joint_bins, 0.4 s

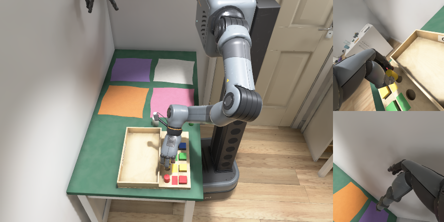R joints 62 67 -31 108 -114 91 -134, 553 -159 527, 0 0 -100, 100 0 0, 96, tips 17 -13 122, 29 106 123, 6 107 125, -18 107 121. L joints 10 81 -77 123 8 -77 150, 314 394 91, -1 0 -100, -34 -94 0, 19, tips 16 -28 123, 25 -63 125, 6 -63 124, -13 -42 58. Torso joints 848. Base. Camera 378 1017 1051, -7 -69 -72, -100 10 0

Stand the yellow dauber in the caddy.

128 128 128 128 128 128 128 255 128 128 128 128 128 128 128 128 128 128 128 128 127 120 127 118 125 131 129 11 128 128 128 128 128 128 128 128 128 128 128 128 128 128 128 128
